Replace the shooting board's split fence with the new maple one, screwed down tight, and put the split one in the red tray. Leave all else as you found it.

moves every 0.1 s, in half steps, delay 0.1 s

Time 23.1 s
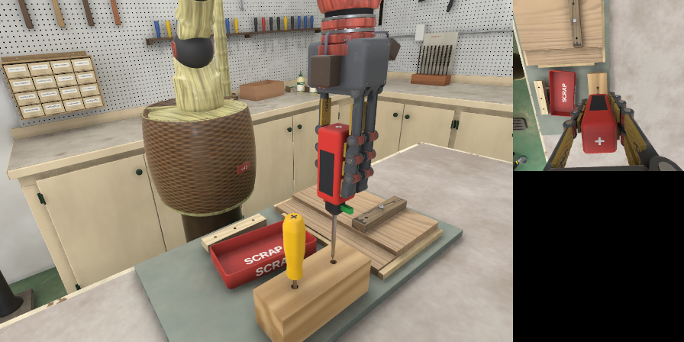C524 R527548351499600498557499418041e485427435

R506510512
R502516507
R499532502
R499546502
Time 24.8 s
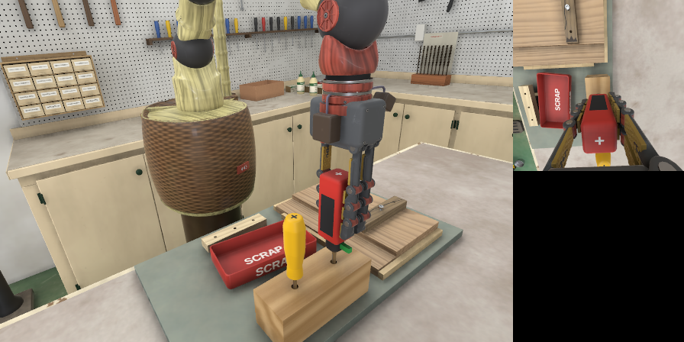C524 R528565352498600498557499418041e488435430

hold
R499494504
hold
hold
hold
R499494504500500500513
R499496504
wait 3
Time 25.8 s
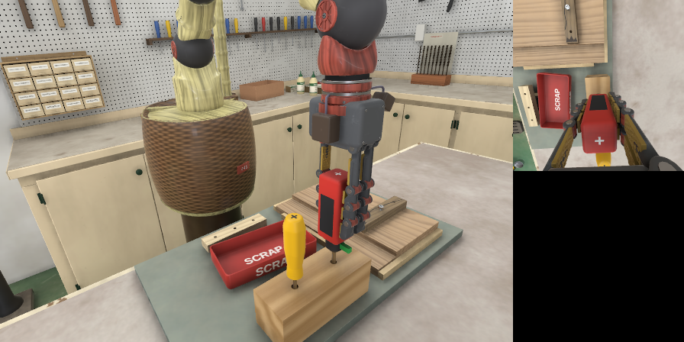C524 R528565352498600498557499418041e488434430

hold
R499496502500500500528
R500502503496500505500
R503508505492500509500
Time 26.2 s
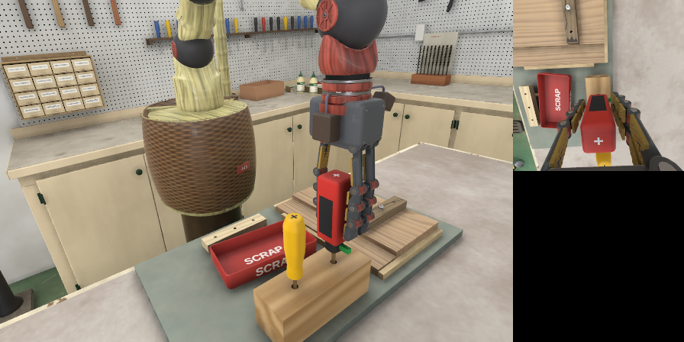C524 R528565352498600498557499418058e488435430

R507518511488500518500
R508522509482500526500
R508524509479500529500
R509524508478500531500
